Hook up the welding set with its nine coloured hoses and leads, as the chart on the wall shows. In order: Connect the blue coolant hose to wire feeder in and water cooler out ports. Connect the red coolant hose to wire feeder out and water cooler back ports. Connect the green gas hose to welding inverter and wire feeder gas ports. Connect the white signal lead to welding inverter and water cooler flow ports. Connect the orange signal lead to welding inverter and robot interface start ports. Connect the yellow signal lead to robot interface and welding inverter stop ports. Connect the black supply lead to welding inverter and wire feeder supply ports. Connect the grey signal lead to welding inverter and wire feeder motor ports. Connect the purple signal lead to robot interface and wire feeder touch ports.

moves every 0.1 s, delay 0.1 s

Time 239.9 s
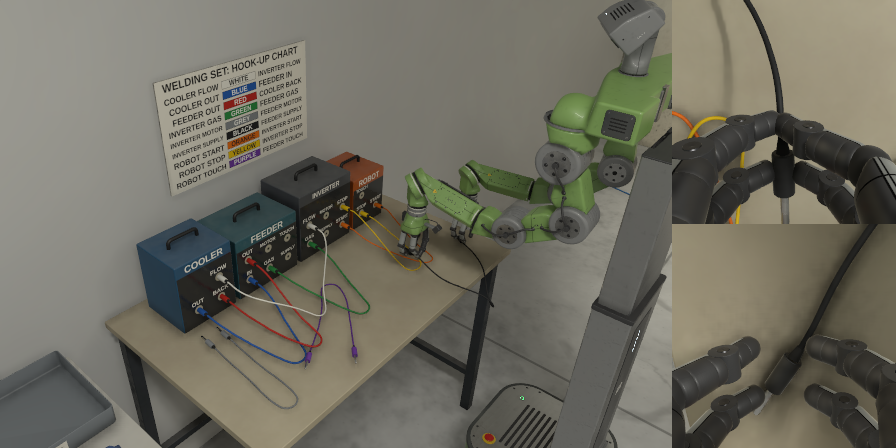C532 R620801707500600499433499425029t518478647i518522646m482521647r482478647e687732669 L565776644500600500433500426000t518500645i518491648m482488646r482513646e626722597

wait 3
R501491499 L502499499
R501483498501502500500t500498500i500502500m500503500r500497500
R503480493501509500500t500493500i500508501m500508500r500492500
R504481487500517500500i500508501m500508500 L501499500
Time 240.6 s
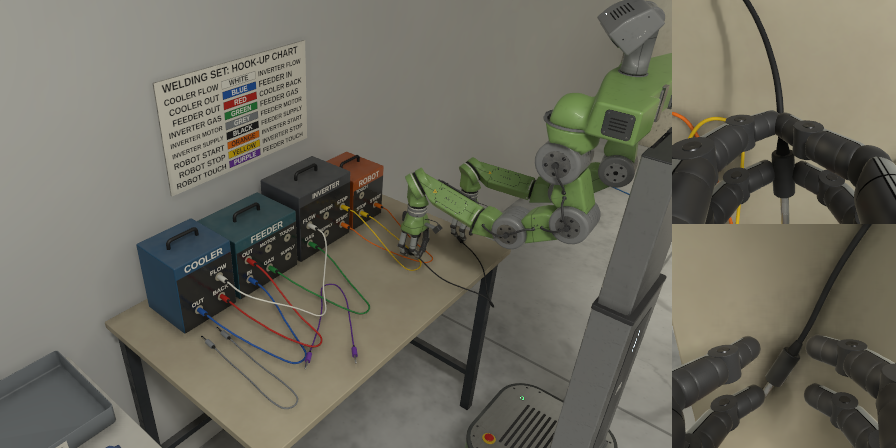C532 R620797707500600500433500426029t518477647i518522646m482522647r482478647e687731669 L566776644500600500433500426000t518500645i518491648m482488646r482513646e626722596

R505485481500525500500i500506500
R506490478500530500500
R505493480499526500500
R504495486499518500500e505499496
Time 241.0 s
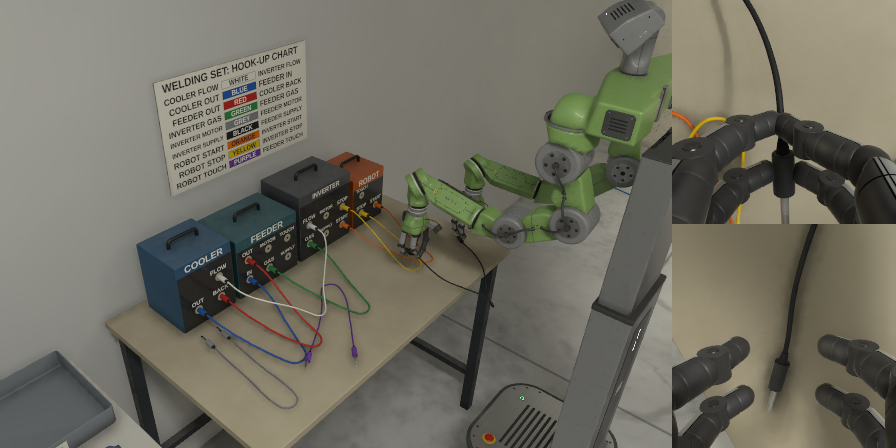C532 R621791699500600501412500453043t518471647i518529647m482529647r482471647e691731665 L566776644500600500433500426000t518500645i518491648m482488646r482513646e626722597

R502498493500509500500e502498498
Re500499500
hold
R501499500
